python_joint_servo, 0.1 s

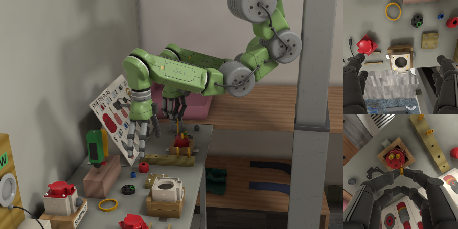R joints -27 -15 40 85 125 141 92, 402 -33 929, 0 0 -100, 50 87 0, 3, tips 18 -8 147, 18 12 147, -18 6 146, -18 -6 146. L joints 31 -36 81 66 57 -144 117, 377 374 1007, 0 0 -100, 0 -100 0, 126, tips 18 74 147, 18 -74 147, -18 -74 147, -18 74 147. Torso joints 826. Base. Camera -68 1493 1582, 28 -89 -37, -96 -28 -4
right.servo_j([-0.471, -0.261, 0.693, 1.482, 2.187, 2.464, 1.609])
right.gripper.move(0.003)
right.move_thumb(0.018, -0.008, 0.147)
right.move_index(0.018, 0.012, 0.147)
right.move_middle(-0.018, 0.006, 0.146)
right.move_ring(-0.018, -0.006, 0.146)
left.servo_j([0.537, -0.628, 1.414, 1.153, 1.000, -2.521, 2.033])
left.gripper.move(0.126)
left.move_thumb(0.018, 0.074, 0.147)
left.move_index(0.018, -0.074, 0.147)
left.move_middle(-0.018, -0.074, 0.147)
left.move_ring(-0.018, 0.074, 0.147)
torso.move(0.826)
base.move(0.000, 0.000, 0.000)

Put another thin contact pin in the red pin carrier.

right.servo_j([-0.472, -0.260, 0.683, 1.486, 2.195, 2.452, 1.619])
right.gripper.move(0.000)
right.move_thumb(0.018, 0.001, 0.143)
right.move_index(0.018, -0.001, 0.143)
right.move_middle(-0.018, -0.002, 0.143)
right.move_ring(-0.018, 0.001, 0.143)
